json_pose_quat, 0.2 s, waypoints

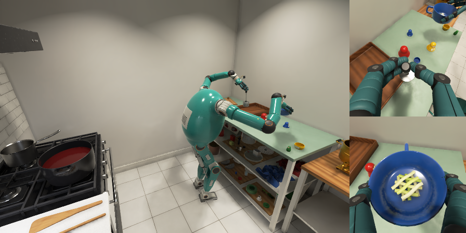R 582 -262 232, 70 31 -65, 41 -91 0, 123, tips 0 -73 145, 12 68 146, -12 65 147. L 491 136 318, 50 -55 -67, -73 -68 1, 5, tips 0 10 144, 12 -7 144, -12 -16 146. Base. Camera -602 -1355 795, 19 89 -40, 97 -22 -4
{"right": {"position": [0.582, -0.262, 0.232], "rotation": [0.089, -0.887, -0.188, -0.412], "gripper": 0.123, "thumb": [0.000, -0.073, 0.145], "index": [0.012, 0.068, 0.146], "middle": [-0.012, 0.065, 0.147]}, "left": {"position": [0.491, 0.136, 0.318], "rotation": [0.166, 0.839, -0.365, 0.369], "gripper": 0.005, "thumb": [0.000, 0.010, 0.144], "index": [0.012, -0.007, 0.144], "middle": [-0.012, -0.016, 0.146]}, "base": [0.000, 0.000, 0.000]}

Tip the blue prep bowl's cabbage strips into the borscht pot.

{"right": {"position": [0.533, -0.204, 0.294], "rotation": [0.144, -0.855, -0.302, -0.395], "gripper": 0.108, "thumb": [0.000, -0.046, 0.152], "index": [0.012, 0.039, 0.150], "middle": [-0.012, 0.035, 0.149]}, "left": {"position": [0.541, 0.180, 0.366], "rotation": [0.146, 0.853, -0.329, 0.378], "gripper": 0.000, "thumb": [0.000, -0.011, 0.132], "index": [0.012, 0.003, 0.139], "middle": [-0.012, 0.008, 0.135]}}
